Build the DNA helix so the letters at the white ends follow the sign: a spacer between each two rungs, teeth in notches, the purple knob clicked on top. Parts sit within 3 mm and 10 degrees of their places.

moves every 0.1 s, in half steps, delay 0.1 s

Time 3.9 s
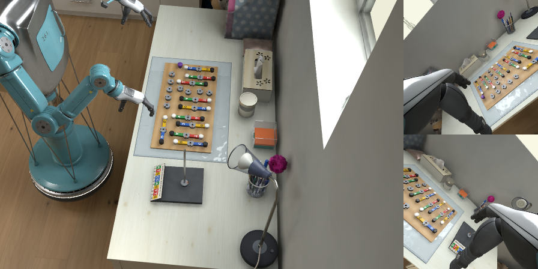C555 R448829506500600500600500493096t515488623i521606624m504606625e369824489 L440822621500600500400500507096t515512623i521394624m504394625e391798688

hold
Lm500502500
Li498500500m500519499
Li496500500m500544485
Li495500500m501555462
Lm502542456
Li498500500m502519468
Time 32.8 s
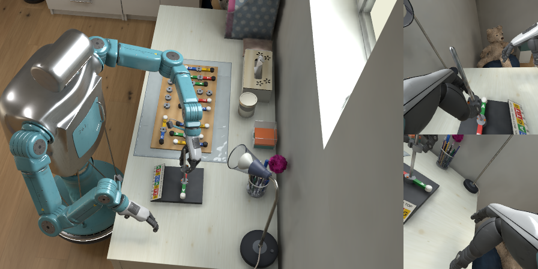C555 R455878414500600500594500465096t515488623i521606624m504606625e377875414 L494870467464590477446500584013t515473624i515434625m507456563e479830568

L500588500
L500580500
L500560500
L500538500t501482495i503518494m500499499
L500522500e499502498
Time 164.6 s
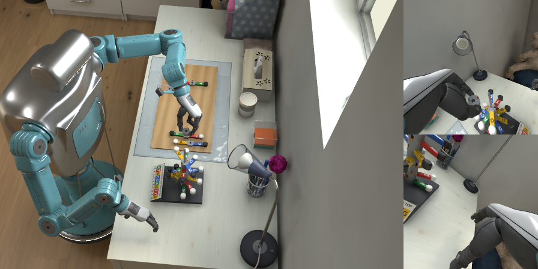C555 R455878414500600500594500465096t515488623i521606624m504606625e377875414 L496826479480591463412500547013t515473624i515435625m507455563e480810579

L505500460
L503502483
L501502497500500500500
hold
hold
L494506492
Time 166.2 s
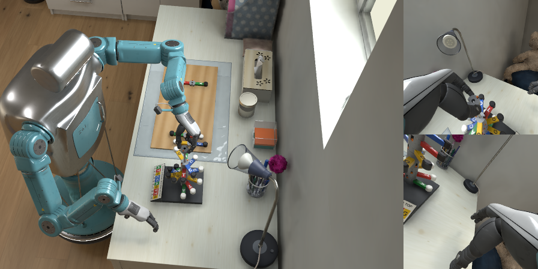C555 R455878414500600500594500465096t515488623i521606624m504606625e377876414 L494834467480591463412500548013t515473624i515435625m507455563e481814567

L500562500e498528510
L501568502
L501562502
L500544500
L500528500
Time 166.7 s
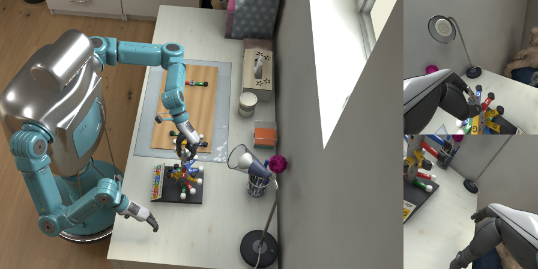C555 R455877414500600500594500465096t515488623i521606624m504606625e377875414 L494849467480591463413500549013t515473624i515435625m507455563e480822569

L500518500
L500512500
L500508500
hold
hold
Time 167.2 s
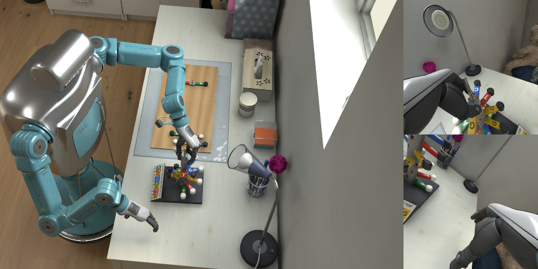C555 R455878414500600500594500465096t515488623i521606624m504606625e377875414 L494854467480591463413500549013t515473624i515435625m507455563e480824570

Lt501485496i502515496
Lt500495499i501505499
Lt500501500i500499500
Li500499500
Lt500502500i500499500
Lt500502500i500498500
Lt500505500i500495500m500500502
Li500495500m500501505
Lt500502500m500502507
Lm500501507
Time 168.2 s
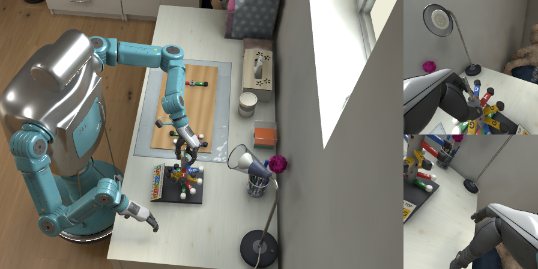C555 R455878414500600500594500465096t515488623i521606624m504606625e377875414 L494854467480591463413500549022t515479624i515429626m507455565e480824570

L500496500m499500506
L503480505
L507462514
L518458536500504500500m500500501
L528468557500510500500
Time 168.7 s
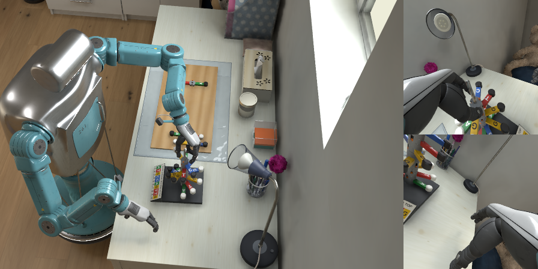C555 R455878414500600500594500465096t515488623i521606624m504606625e377875414 L495850468480591463413500549022t515479624i515427626m506456573e480823571

L526496572500528500500
L517524574501546502500m500500501
L509538569500556500500e486518558
L506542562500558500500
L504544558500558500500
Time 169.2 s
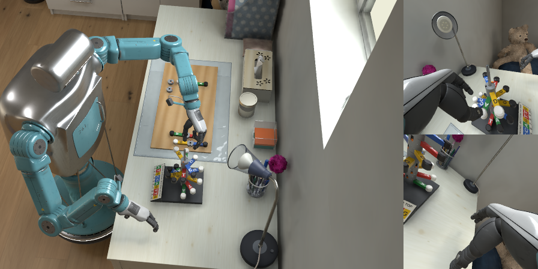C555 R455878414500600500594500465096t515488623i521606624m504606625e377876414 L500851486470591470430500572022t515479624i515427626m506457574e478824586

L503544556500558500500
L501544555502558499500
L500544554502558499500
L498544555500560500500
L499546556500560500500
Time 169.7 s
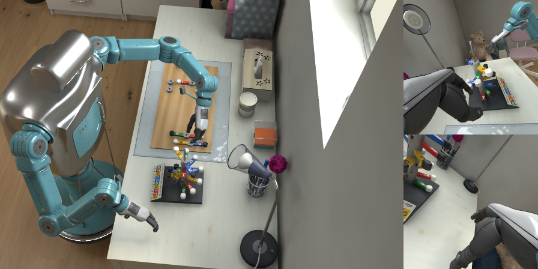C555 R455877414500600500594500465096t515488623i521606624m504606625e378876414 L500862501459591489474500597022t515479624i515427626m506457574e476830588

L499548556500558500500
L498550555499558498500
L498554555499558498500
L496562555502556499500
L494570552502550499500e502510468
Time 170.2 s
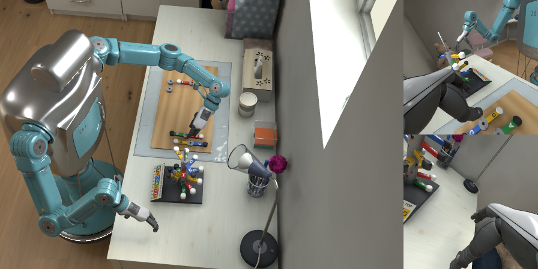C555 R455878414500600500594500465096t515488623i521606624m504606625e378876414 L500875516459591510526501597022t515479624i515427626m506457574e476834582

L493574544502542499500e499512471
L494566529502528499500e497516479
L495552516502514499500
L496530506500506500500
hold
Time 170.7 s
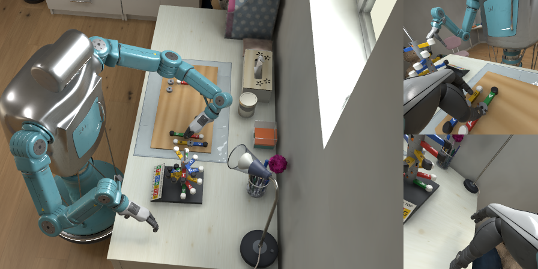C555 R455878414500600500594500465096t515488623i521606624m504606625e377876414 L498891527464591523554500584022t515479624i515427626m506457574e476839575

hold
hold
L496514504
L488530508
L488536508
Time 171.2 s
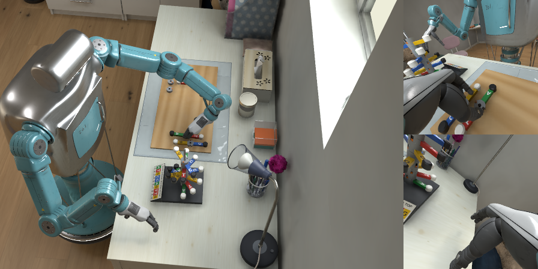C555 R455878414500600500594500465096t515488623i521606624m504606625e378876414 L497895527465591523555500583022t515479624i515427626m506457574e476840575

L493532504t500497500i500504500
L498520501t500495500i500506500
L500512500i500506500
Lt500496500i500506500
Lt500496500
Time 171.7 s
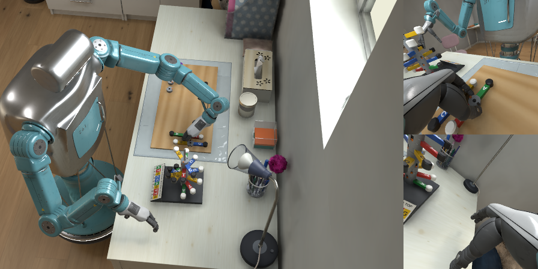C555 R455878414500600500594500465096t515488623i521606624m504606625e378876414 L496900528464591523555501583016t515475624i515432626m506457574e474843576

Lt500497499i501506498
Lt501490497i502512496m500500497
Lt501482495i503519494
L500488500t501480494m500500497
L500468500m500500497
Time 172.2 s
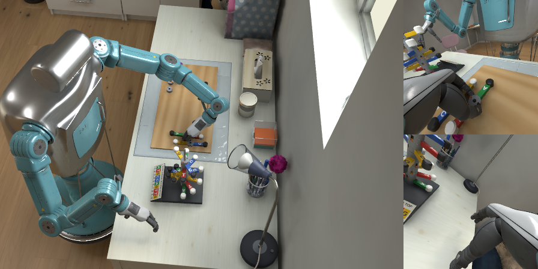C555 R455878414500600500594500465096t515488623i521606624m504606625e378876414 L496900528465591523555500583013t515474624i516435625m506457572e474843576

L501444497500494500500i502518494m500500497
L499428494500486500500t502482495m500500497
L498422487500470500500m500500497
L499426480500456500500e495474558
L500432478500446500500m500500497e491476563
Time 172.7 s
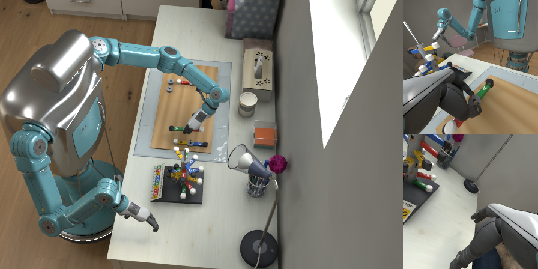C555 R455878414500600500594500465096t515488623i521606624m504606625e378876414 L496884526462591518542500591013t515474624i515435625m506457567e475839583

L499438476500442500500e485480561
L497442477498442501500m500500497e483482560
L497446477498442501500
L497446477499442503500
L499444476498442501500m500499499
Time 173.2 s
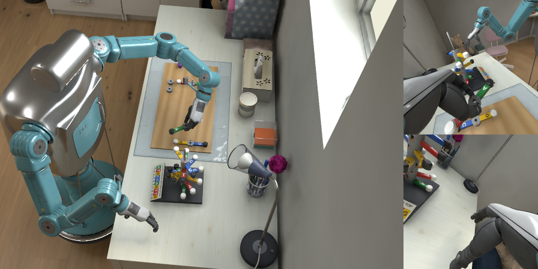C555 R455878414500600500594500465096t515488623i521606624m504606625e377876414 L495869519459591497492500600013t515474624i515435625m506457564e471833598

L497444475498442501500
L497444475500442500500
L497446475501442502500
L495446476498442501500
L495444476498442501500
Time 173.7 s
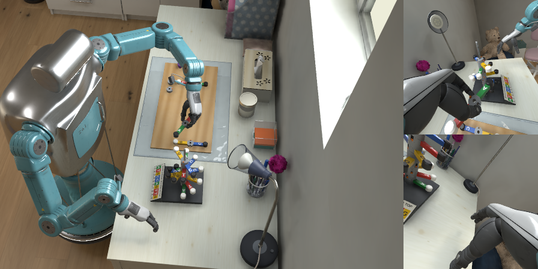C555 R455878414500600500594500465096t515488623i521606624m504606625e377876414 L495855512465591477444500583013t515474624i515435625m506456563e468826607

L495444476498442501500
L495446471499442503500e514466484
L494448470501442502500
L496450469500442500500
L494452465498442501500
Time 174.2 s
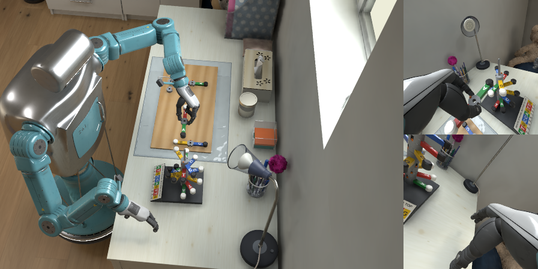C555 R455878414500600500594500465096t515488623i521606624m504606625e377876414 L494841504481591463410500545013t515474624i515435625m506456563e470818605

L494456461498442501500
L492460457500442500500
L493464454500442500500
L493470450500442500500e520454387
L492476444500442500500e509438382
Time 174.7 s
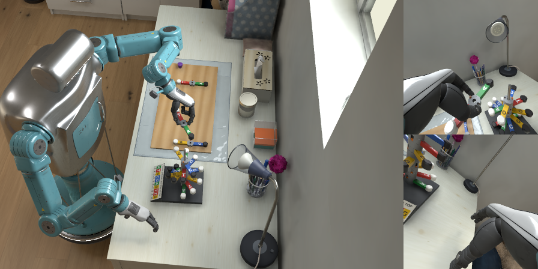C555 R455878414500600500594500465096t515488623i521606624m504606625e378876414 L493830493503590457400500494013t515474624i515435625m506456563e479811584

L492480439500442500500e495426382
L492484435500442500500e482424382
L490490429500444500500e468430375
L491496433500450500500e461446385
L492498444500458500500e462462405
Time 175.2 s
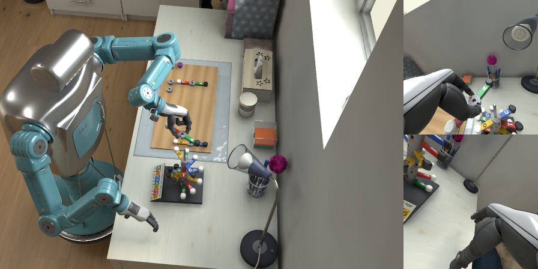C555 R455877414500600500594500465096t515488623i521606624m504606625e377876414 L492826477523591465416500446013t515474624i515435625m506456563e476793553

L496500464498472501500e470478439
L498500483t503481495m500499500e484486472
Le497498495
hold
hold
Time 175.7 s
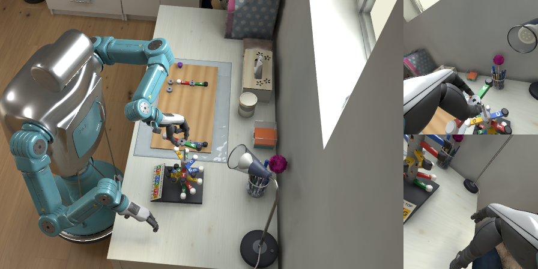C555 R455878414500600500594500465096t515488623i521606624m504606625e377875414 L491826471528591468426500433014t516473624i515435625m506455563e470787539

L505506493e496494496
L513514485e491488491
L513520485e493494490
L508520489499502498500
L504522496
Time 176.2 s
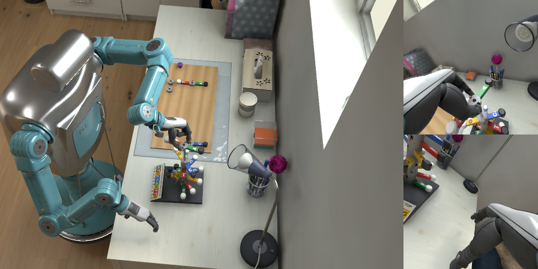C555 R455877414500600500594500465096t515488623i521606624m504606625e377875414 L493829468528591468426500433014t516473624i515435625m506455563e469786538

L504520498
L500520500
L498524501
L500532500
L500542500
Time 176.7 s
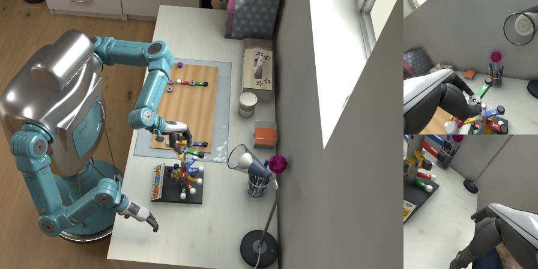C555 R455878414500600500594500465096t515488623i521606624m504606625e377876414 L494835468528590468425500434014t516473624i515434625m506455563e470789538

L500554500
L500562500
L500550500e503520492
L500532500t500481494
L500518500
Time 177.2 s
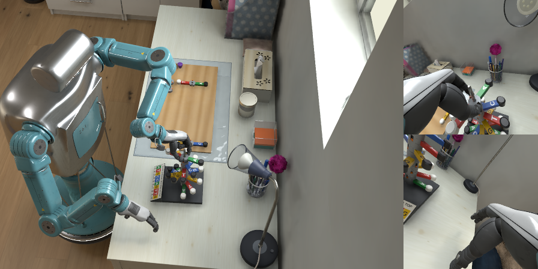C555 R455878414500600500594500465096t515488623i521606624m504606625e377876414 L494848468528590468425500434014t516473624i515434625m506455563e472796537

L500514500
hold
L500502500
hold
hold
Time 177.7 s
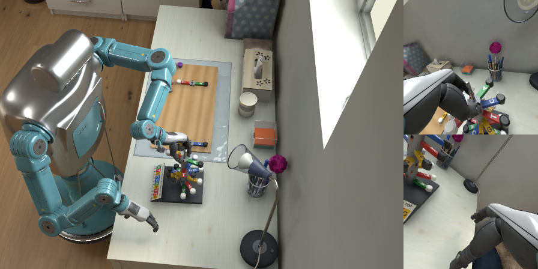C555 R455878414500600500594500465096t515488623i521606624m504606625e377876414 L494850468528590468425500434014t515473624i515434625m506455563e472797537

Lt501491498i502510498
Lt500499500i500501500
Lt500501500i500499500
Lt500502500i500499500
Lt500502500i500498500
Lt500502500i500498500
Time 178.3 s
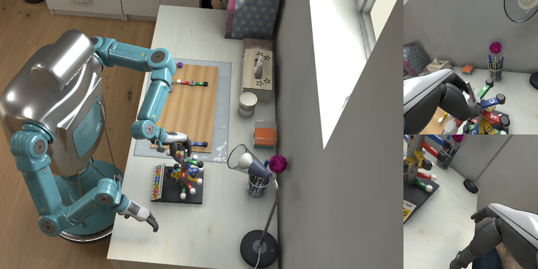C555 R455878414500600500594500465096t515488623i521606624m504606625e377876414 L494850468528590468425500434018t515476624i515432626m506455563e472797537

Lt500504500i500495500m500501504
Lt500503500m500502507
Lm500502507
Lm500500506
L497490504m500500505
L493470508t501500500m500500502
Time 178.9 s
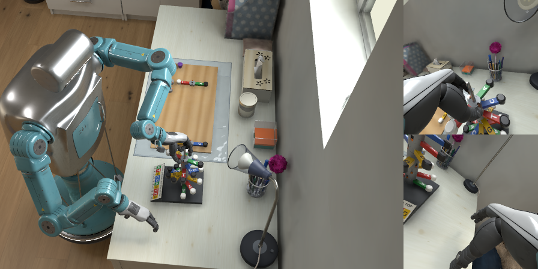C555 R455878414500600500594500465096t515488623i521606624m504606625e377876414 L494850468528590468425500434022t514479624i515427626m506457570e472797537

L483456524m500500502
L470458548500502500500
L478478573503504501500
L503502592501510502500e523488591
L525522601501514502500
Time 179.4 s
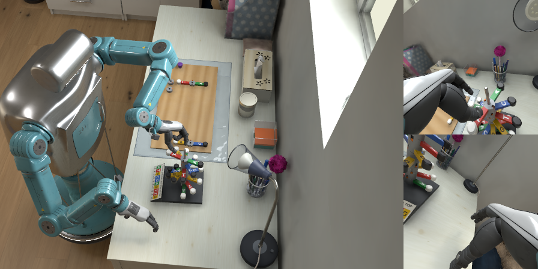C555 R455877414500600500594500465096t515488623i521606624m504606625e377876414 L489842477528590468424500435022t515479624i515427626m506457574e474793545

L537532607500516500500
L541534607500516500500
L540536608500518500500e496520636
L535536608502518499500
L531536608502518499500
